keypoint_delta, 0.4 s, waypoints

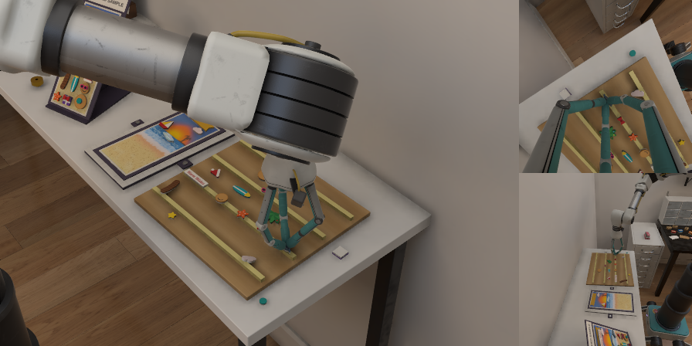R 47 889 869, 0 100 0, -93 0 37, 1, tips 0 -5 199, 8 5 199, -5 3 198. Base. Camera 925, 0 65 76, 100 0 0

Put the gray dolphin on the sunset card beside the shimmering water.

R456486556496501504504501499t500504499i493496497m506496498 B500500500
